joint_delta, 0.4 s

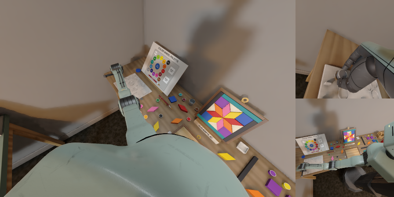R joints -52 50 43 -4 -57 7, 570 638 37, 0 0 -100, 70 72 0, 13, tips 19 33 149, 21 76 150, 8 54 76, -14 52 67. Torso joints 576. Base. Camera 92 36 765, 49 29 -82, 51 -86 0

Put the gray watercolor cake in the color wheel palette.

R501501493500508500487t502510498i502490498m500499501r500500500 B500500500
